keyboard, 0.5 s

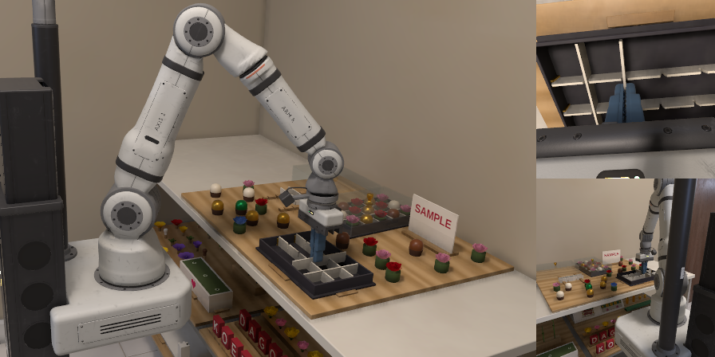R 145 571 1208, 0 100 0, -47 0 88, 2. Base. Camera 1404, 2 31 95, 100 -6 0

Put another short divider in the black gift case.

> f7 s1 x2
